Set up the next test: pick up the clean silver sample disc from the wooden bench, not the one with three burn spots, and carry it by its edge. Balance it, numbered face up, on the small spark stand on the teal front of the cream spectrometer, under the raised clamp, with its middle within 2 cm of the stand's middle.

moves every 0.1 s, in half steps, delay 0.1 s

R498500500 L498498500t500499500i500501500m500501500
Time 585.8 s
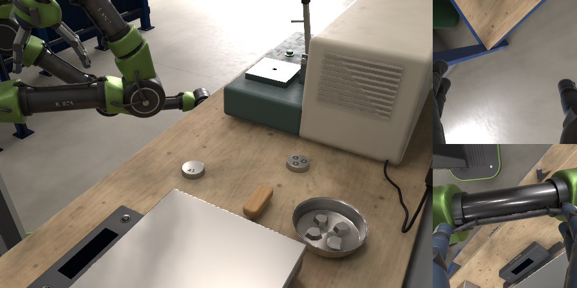C535 R407589461500600500598500521126t500425646i512574647m488574647e452614472 L495742590547588510414548481126t500575645i512426647m488426647e401671569

R498500498 L498492502494496496500t500491500i500509500m500509500
L496484506484490493500t500488500i500512500m500512500
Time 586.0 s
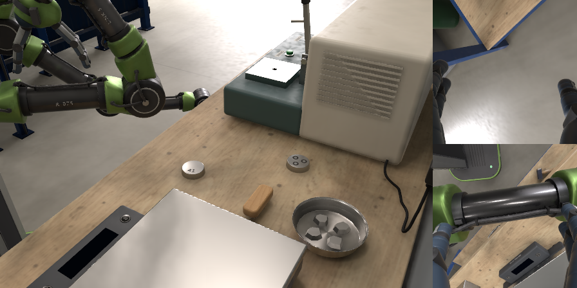C535 R407589461500600500598500521126t500425646i512574647m488574647e452614472 L495742590547588510414548481126t500574646i512427647m488427647e401671569

R498498496500502500500 L497468510469482486500t500489500i500511500m500511500
R498498494500504500500 L497450514457476480500t500489500i500511500m500511500
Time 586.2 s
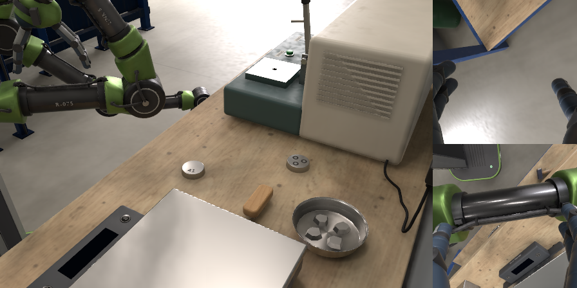C535 R407589460500600500598500521126t500425646i512574647m488574647e452614472 L495741591548587508416549476111t500565646i512436647m488436647e400672570

R497498490500506500500 L497424516444474473500t500489500i500511500m500511500
R499498488500506500500 L495402516438474467500t500498500i500500499m500500499
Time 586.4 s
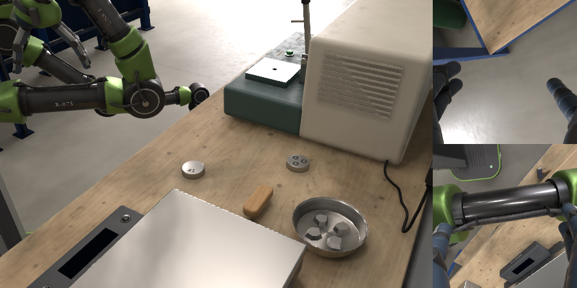C535 R407589460500600500598500520126t500425646i512574647m488574647e452614471 L495737592553585500421549464099t500559646i512443647m488443647e398673572

R499498486500508500500 L495380510436478463500t500490500i500507500m500507500
R499498484500510500500 L490368505440484461500t500497500i500504500m500504500
